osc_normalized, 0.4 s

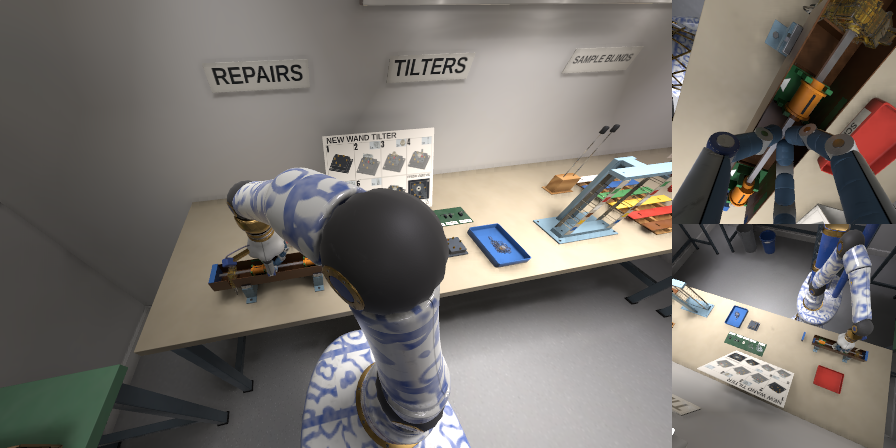R 400 232 938, 10 0 -100, 100 0 10, 4, tips 0 -11 145, 8 6 145, -8 6 145. Base. Head -11 46. Camera 19 135 1460, 68 -14 -72, -20 -98 0

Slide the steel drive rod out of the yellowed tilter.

[-0.002, -0.043, -0.003, 0.000, 0.000, 0.000, 1.00, 0.000, 0.024, -0.020, -0.042, -0.023, -0.025, 0.036, -0.018, -0.025, 0.000, 0.000, 0.000, 0.000, 0.000]
